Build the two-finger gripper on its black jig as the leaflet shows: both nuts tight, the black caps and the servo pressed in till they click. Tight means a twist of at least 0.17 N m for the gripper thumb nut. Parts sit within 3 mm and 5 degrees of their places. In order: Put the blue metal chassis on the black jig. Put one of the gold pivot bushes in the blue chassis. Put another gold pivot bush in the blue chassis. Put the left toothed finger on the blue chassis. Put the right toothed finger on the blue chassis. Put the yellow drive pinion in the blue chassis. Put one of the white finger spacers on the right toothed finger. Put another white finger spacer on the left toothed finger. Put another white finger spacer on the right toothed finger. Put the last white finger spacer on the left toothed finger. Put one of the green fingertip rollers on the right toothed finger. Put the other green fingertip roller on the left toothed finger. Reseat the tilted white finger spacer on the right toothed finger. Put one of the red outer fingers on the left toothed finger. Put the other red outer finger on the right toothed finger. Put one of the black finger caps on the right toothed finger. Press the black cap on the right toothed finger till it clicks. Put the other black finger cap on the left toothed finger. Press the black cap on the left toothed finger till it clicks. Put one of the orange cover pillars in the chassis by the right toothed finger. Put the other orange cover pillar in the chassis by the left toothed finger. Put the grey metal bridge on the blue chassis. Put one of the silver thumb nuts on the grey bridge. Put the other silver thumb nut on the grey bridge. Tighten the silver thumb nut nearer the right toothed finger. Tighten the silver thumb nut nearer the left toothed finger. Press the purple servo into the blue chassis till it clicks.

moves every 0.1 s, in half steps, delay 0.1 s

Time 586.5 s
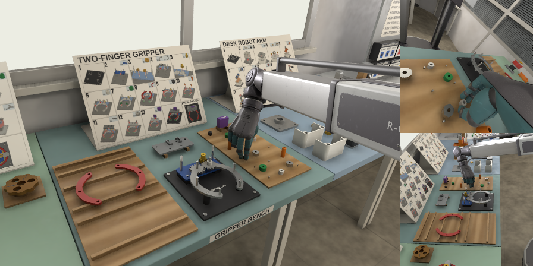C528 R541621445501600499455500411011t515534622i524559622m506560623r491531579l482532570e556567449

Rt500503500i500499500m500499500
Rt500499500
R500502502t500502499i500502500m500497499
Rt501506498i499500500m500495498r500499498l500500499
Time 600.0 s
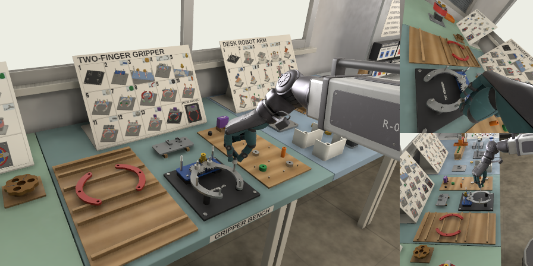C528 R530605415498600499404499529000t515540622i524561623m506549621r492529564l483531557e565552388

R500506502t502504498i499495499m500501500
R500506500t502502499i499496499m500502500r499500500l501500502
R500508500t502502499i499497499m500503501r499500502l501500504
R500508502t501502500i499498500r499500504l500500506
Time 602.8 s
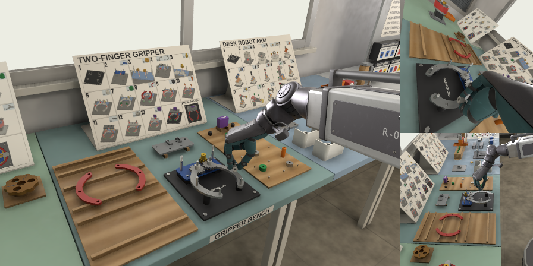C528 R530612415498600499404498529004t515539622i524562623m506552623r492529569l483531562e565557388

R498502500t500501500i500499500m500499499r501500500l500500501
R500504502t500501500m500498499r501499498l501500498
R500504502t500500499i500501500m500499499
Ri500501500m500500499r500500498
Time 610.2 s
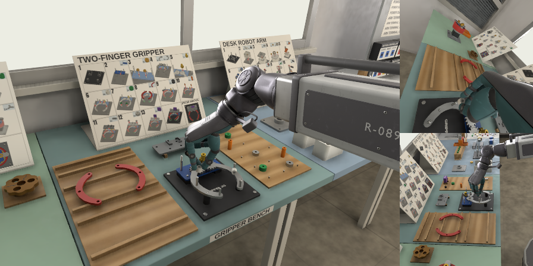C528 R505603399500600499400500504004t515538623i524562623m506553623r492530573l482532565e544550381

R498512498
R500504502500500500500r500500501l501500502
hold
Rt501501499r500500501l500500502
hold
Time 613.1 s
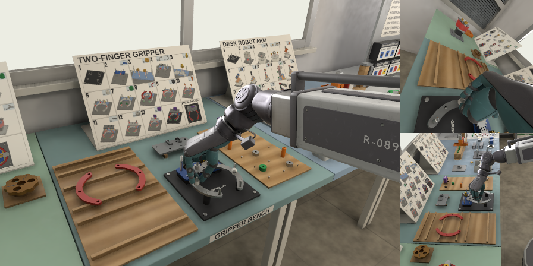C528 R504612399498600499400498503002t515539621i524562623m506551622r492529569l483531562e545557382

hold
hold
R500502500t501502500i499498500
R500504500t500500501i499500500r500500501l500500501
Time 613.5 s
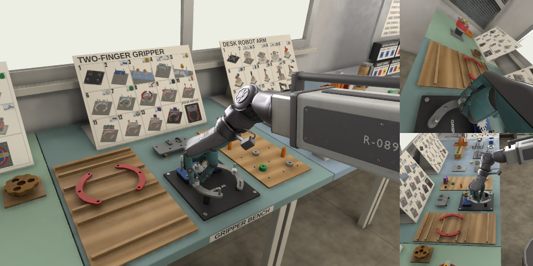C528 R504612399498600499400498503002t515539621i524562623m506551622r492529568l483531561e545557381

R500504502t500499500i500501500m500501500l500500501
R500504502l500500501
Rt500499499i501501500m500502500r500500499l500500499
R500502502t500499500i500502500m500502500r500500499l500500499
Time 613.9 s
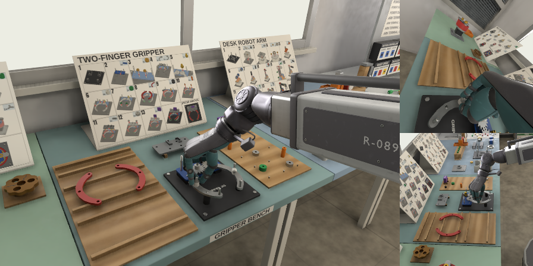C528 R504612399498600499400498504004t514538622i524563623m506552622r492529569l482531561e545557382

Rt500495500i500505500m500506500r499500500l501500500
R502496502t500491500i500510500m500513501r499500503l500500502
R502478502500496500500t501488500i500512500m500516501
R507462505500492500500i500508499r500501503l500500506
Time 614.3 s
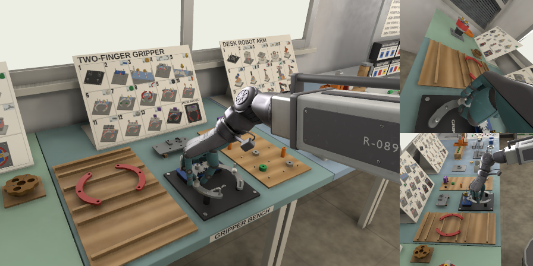C528 R505612399498600499400498503020t514531622i524571624m506562622r492529570l482531562e545556382

R527456519500484500500i500503499r500501503
R547458532500476500500i499498499m500502500r500501503l501501505
R566470544498470500500i499497500r500501503
R580488552498468498500i500497500r500501503l500501502
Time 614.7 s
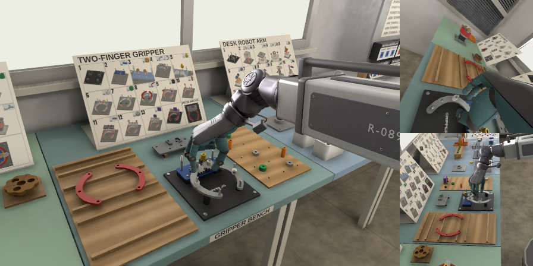C528 R512602404498600499401498488033t515525622i524575623m506571623r492531575l482531567e551549391

R585498559500468498500i500497500l500501502
R585504559500466498500l500501502
R586508557500466498500i500498500r500500501l500501502
R586510557500466498500
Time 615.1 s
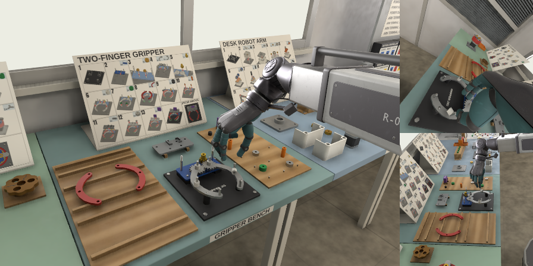C528 R530602416498600499407498464032t515524622i524572623m506571623r492531578l482532569e564549409

R584516555500466498500
R580528552499468496500
R564542544501470496500
R547554532502474498500
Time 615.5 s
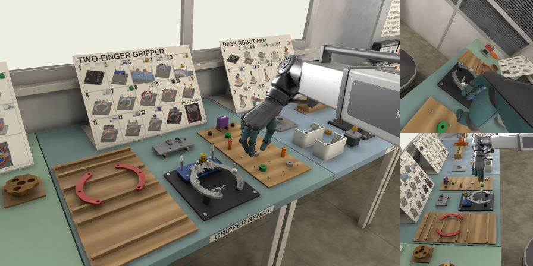C528 R548606427499600499419499442031t515524622i524571623m506571623r492531578l482532570e573554424

R526552517500482498500
R509542507500488498500
R503522504
R500508502
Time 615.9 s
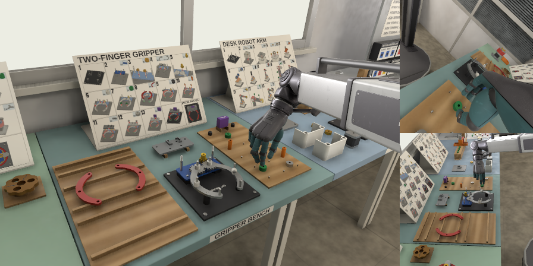C528 R553616430500600499427499432031t515524622i524571623m506571623r492531578l482532570e574562429

R500502500
hold
hold
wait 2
R500510500
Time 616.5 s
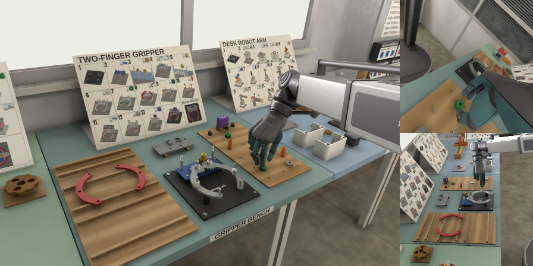C528 R553617430500600499427500432031t515524622i524571623m506571623r492531578l482532570e574562429

R498520500
R498522500
R500518502
R500510502
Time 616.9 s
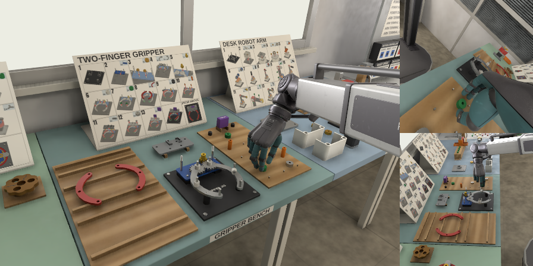C528 R553621430500600499427500432031t515524622i524571623m506571623r492531578l482532570e574566429

hold
hold
Rt500501500i500498500m500499500
Rt500504500i500495500m500495500
Rt500508500i500494500m500492500
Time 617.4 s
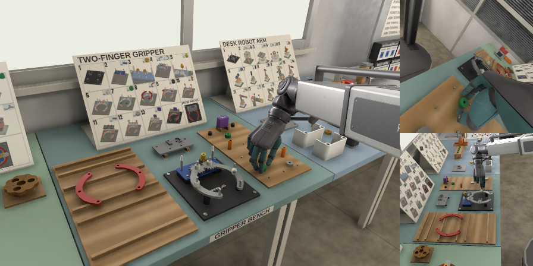C528 R553621430500600499427500432030t515525622i524570623m506570623r492531578l482532570e574566429

Rt500504500i500494500m500496500
Rt500504500i500494499m500496500
Rt500503500m500497500
Rt500504500m500497500
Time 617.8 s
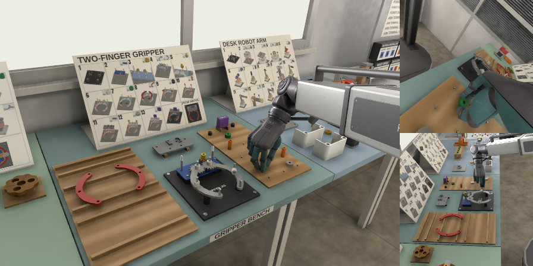C528 R553621430500600499427500432017t515531622i524562623m506563623r492531578l482532570e574566429

Rt500502499i500501500m500499499r500500499
Rt500507498i499498500m500497499r500499497l501499498
Rt501511496i499495499m500495498r500499496l501499496
R500498500r500499496l502499496
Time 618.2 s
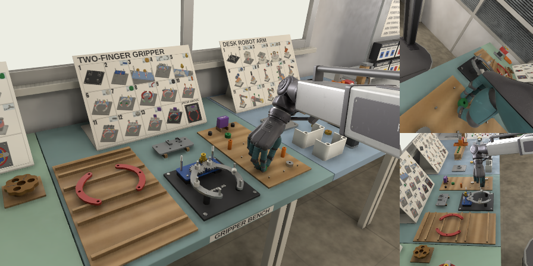C528 R553621430500600499427500432015t515532622i524562623m506563623r492531577l482532569e574566429

R500484500t501511497i499494499m500493498r500499496l502500496
R498466498t501510497r500499496l502500496
R488450485r500499496l501499496
R475442467m499493497r500499496l500499496
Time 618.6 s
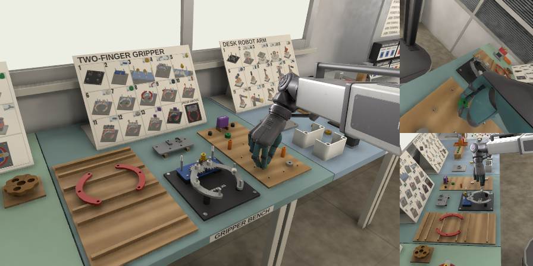C528 R552616430500600500427500432014t515533622i523561623m507562623r492530572l484531563e573560427

R463446446r500499496l500499496
R450456430r500499496
R445468423m500494498r500499496l500501498
R445478421
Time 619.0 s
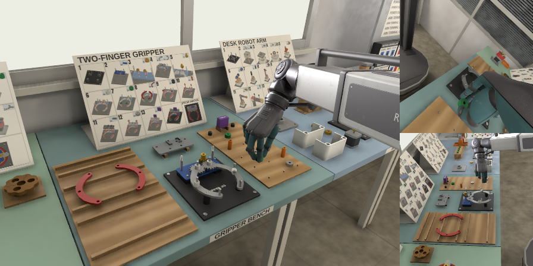C528 R543605416501600500427500432014t516532622i523560622m506562623r492528568l483530558e565551412

R448490424r500500497l500501499
R453500436
R470516458
R485526480t500511496r500501498
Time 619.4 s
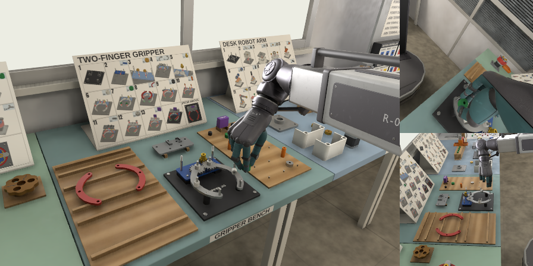C528 R533603401501600500427501432014t516532622i523560622m506562623r492528565l483531557e557551399

R495518495
R498506500
hold
hold
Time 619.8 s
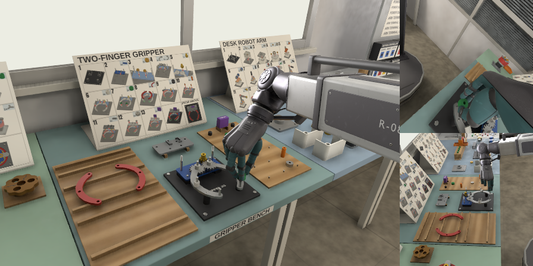C528 R531607399500600499427500432014t515532622i523560622m506562623r492529564l483531557e557553398

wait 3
R500502500
R500502498498500502500
R500504500
R502506502
R500506502498500500500
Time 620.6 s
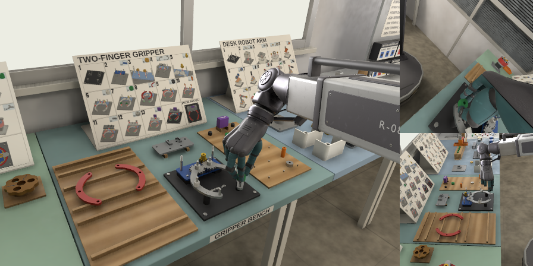C528 R531607399499600499427499432014t515532622i523560622m506562623r492529564l483531557e557554398

R500506500
R500506500
R500508502
R500510502
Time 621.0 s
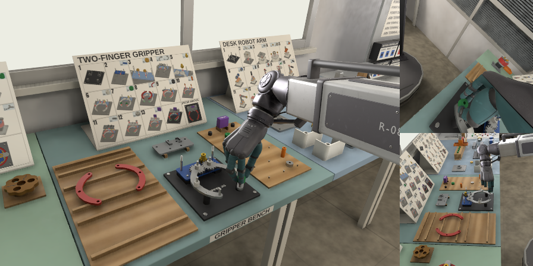C528 R531609398499600498427498432014t515532622i523560622m506562623r492529564l483531557e557555398

R500510502
R500510502
R500510502
R500508500
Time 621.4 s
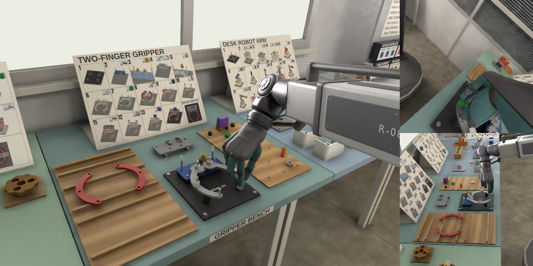C528 R531611399499600498427498432014t515532622i523560622m506562623r492529564l483531557e557557399

Rt502511496i500496499m499493496r499500498
hold
R500500502
hold
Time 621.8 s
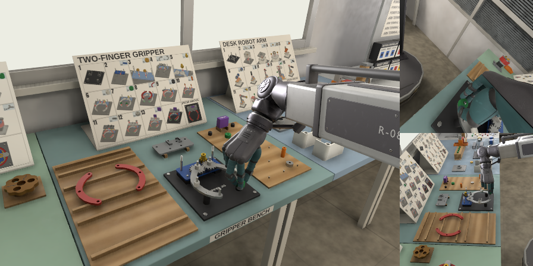C528 R531612398499600498427498432014t515532622i524560622m505562622r492529564l483531556e557557399

Rt500506498i499498499m500497499r500500499
R500502502t499500500i499500500m500500501r501500500
Rt500499500i500501500m500501500r501500500
R500502502r499500500
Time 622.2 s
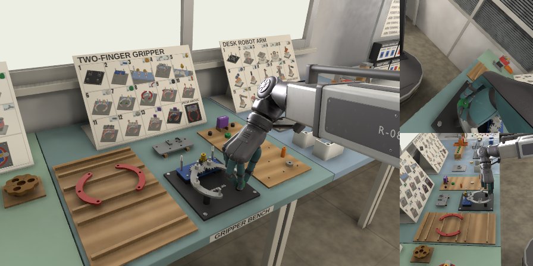C528 R531612398499600498427498432016t515531622i523561623m505563623r492529564l483531557e557558399

R500502502t500500499i500501500m500501499r499500500
R500504500t500499500i500502500m500501500
R500502500t500495500i500505500m500505500l500500501
R500498502t500493500i500509500m500508500r500500503l500500502
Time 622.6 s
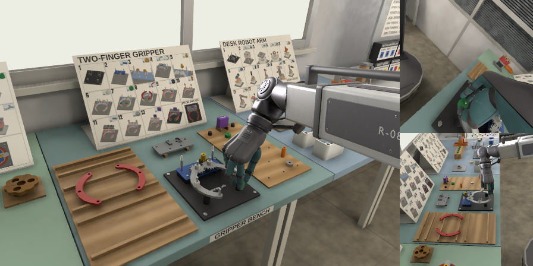C528 R531613398499600498427498432019t515530622i524563623m505564622r492529565l483531557e557558398

R501490504500502500500t500495500m501506500r500502509l500500505
R501478506500508500500l500500510
R500474514500518500500r499502508l500501507
R500478528500532500500r499501505l500501507
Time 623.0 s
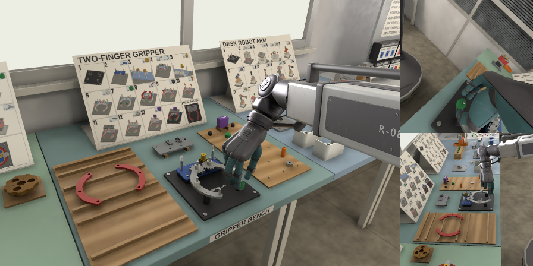C528 R531609399499600498424498435032t515524622i524571623m506571622r492530573l483531564e559555398

R500484542500542500500
R499490553500548500500r500500502l500501504
R498496559500550500500
R500498559502552500500
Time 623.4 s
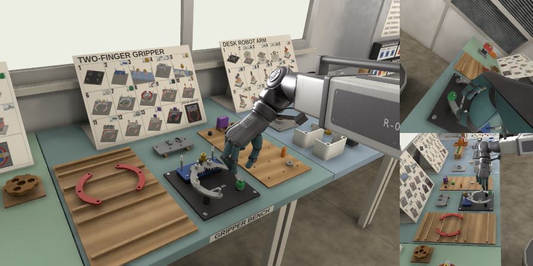C528 R531606409499600498407498464032t515524622i524571623m506571622r491531578l482532569e563552401

R499500557502552500500
R499502557500552500500r500500499
R500504559502552500500
R500504559502552500500
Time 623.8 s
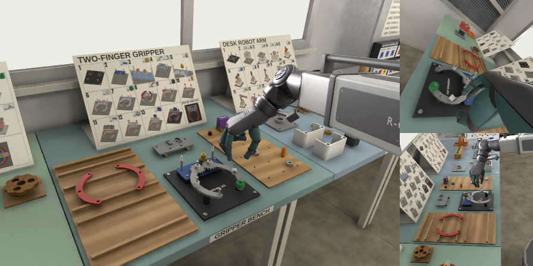C528 R531606422499600498400499503032t515524622i524571623m506571622r491531579l482532570e565552402

R499504557502552500500
R499504557502550500500
R498504559502550500500
R498504559502552500500
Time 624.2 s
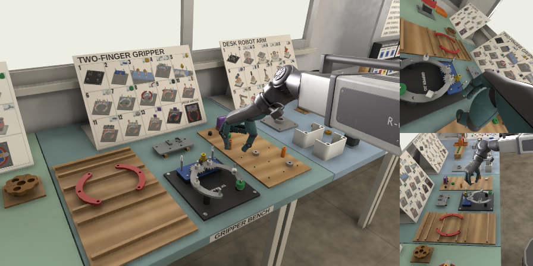C528 R531607434498600498409499541032t515524622i524571623m506571622r491531579l482532570e564553404

R499504557502552498500
R499502557502552498500
R498502559502552500500
R498504559502552500500
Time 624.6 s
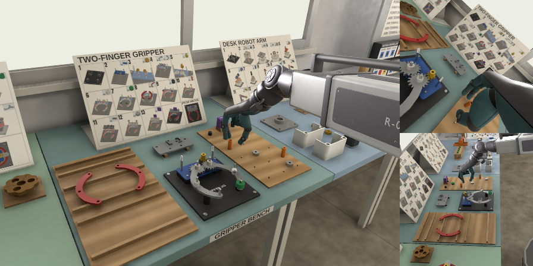C528 R531607447498600499432500573032t515524622i524571623m506571622r491531579l482532570e559553407

R500504559502552498500
R500504559502552498500
R498504559502552498500
R498506559502552498500
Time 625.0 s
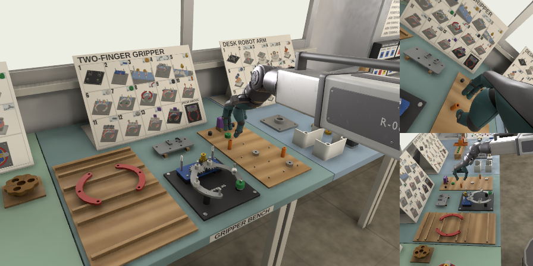C528 R531608460498600499466500594032t515524622i524571623m506571622r491531579l482532570e551554414

R499510557502552500500
R499514557500552500500
R499520551500548498500
R499526540502544498500
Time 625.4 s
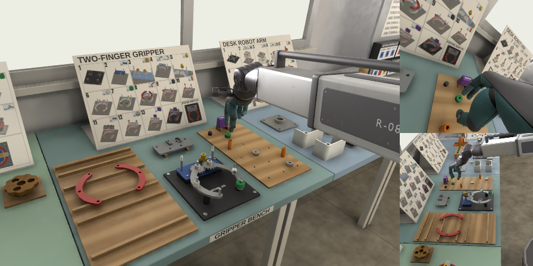C528 R531610472498600499505501600032t515524622i524571623m506571622r491531579l482532570e542557423

R500528528502536498500
R500530514500524498500
R499524506500514498500
hold
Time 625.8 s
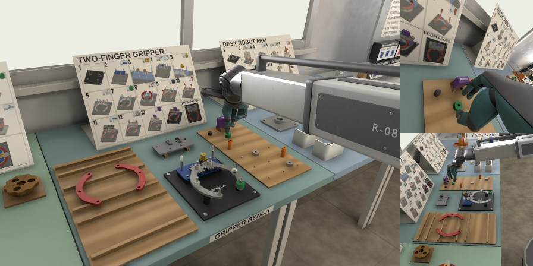C528 R531616477498600500528500596032t515524622i524571623m506571622r491531579l482532570e536562428

hold
hold
hold
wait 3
R502512500
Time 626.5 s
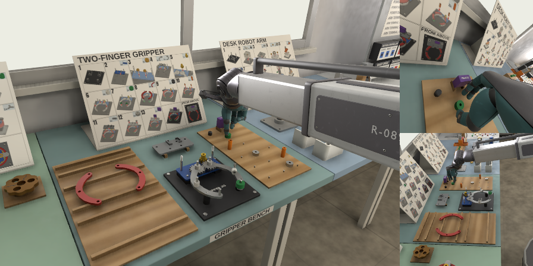C528 R530617478499600500530500596032t515524622i524571623m506571622r491531579l482532570e536562428

R502522500
R502522502
R500518500
R500510500
